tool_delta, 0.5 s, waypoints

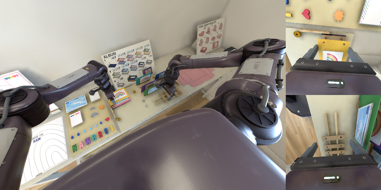R 173 621 397, 0 100 0, -50 0 87, 110. L -231 615 357, 0 100 0, -50 0 86, 99. Base. Head -31 58. Camera 700, 0 85 53, 100 0 0

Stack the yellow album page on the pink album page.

R500501541 L500500514500500500489 B500500500 E504499
